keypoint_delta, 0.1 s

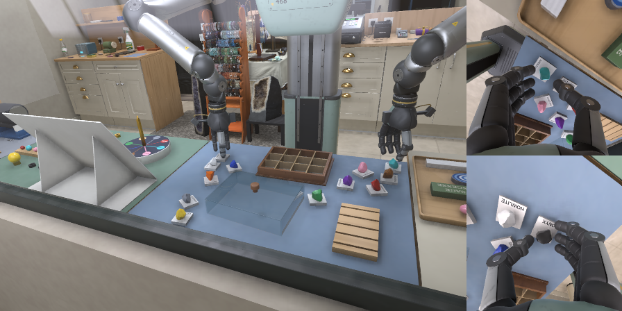R -83 470 981, -1 100 1, -11 -1 99, 34, tips 0 -27 145, 23 25 147, 0 25 147, -23 25 147. L 447 446 814, 0 100 0, 5 0 -100, 30, tips 0 24 145, 23 -23 147, 0 -23 146, -23 -23 147. Base. Camera 1310, -4 45 89, 100 9 0

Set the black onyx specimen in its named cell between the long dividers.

R499504501500499503500499494t500500500i500500500m500500500r500500500 L500500500t500500500i500500500m500500500r500500500 B500500500
